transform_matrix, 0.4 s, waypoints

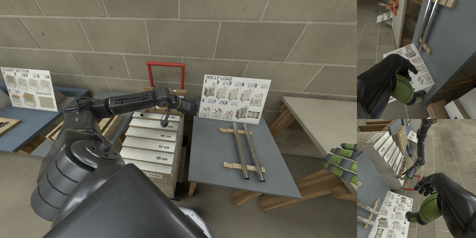R 383 -164 385, 64 45 -63, -44 88 17, 57, tips 15 11 124, 21 83 125, 3 82 126, -12 82 122, -28 84 110. L 490 301 189, 53 27 -80, -46 89 0, 30, tips 15 -16 124, 15 -77 125, 7 -43 74, -10 -40 66, -21 -39 59. Base. Head 39 46. Camera 83 51 635, 54 44 -72, 63 -78 0
right matrix: -0.630 -0.445 0.636 0.383 -0.170 0.879 0.446 -0.164 -0.758 0.173 -0.629 0.385; gripper: 0.057; thumb: 0.015 0.011 0.124; index: 0.021 0.083 0.125; middle: 0.003 0.082 0.126; ring: -0.012 0.082 0.122; little: -0.028 0.084 0.110
left matrix: -0.714 -0.456 0.531 0.490 -0.364 0.890 0.274 0.301 -0.598 0.002 -0.802 0.189; gripper: 0.030; thumb: 0.015 -0.016 0.124; index: 0.015 -0.077 0.125; middle: 0.007 -0.043 0.074; ring: -0.010 -0.040 0.066; little: -0.021 -0.039 0.059
base: 0.000 0.000 0.000
head: 0.680 0.799

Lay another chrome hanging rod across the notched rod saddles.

right matrix: -0.631 -0.445 0.636 0.384 -0.169 0.878 0.447 -0.164 -0.757 0.174 -0.629 0.385; thumb: 0.016 0.010 0.124; ring: -0.012 0.083 0.122; little: -0.027 0.084 0.110
left matrix: -0.708 -0.469 0.528 0.525 -0.379 0.883 0.277 0.161 -0.596 -0.004 -0.803 0.162; little: -0.021 -0.039 0.060
base: 0.000 0.000 0.001
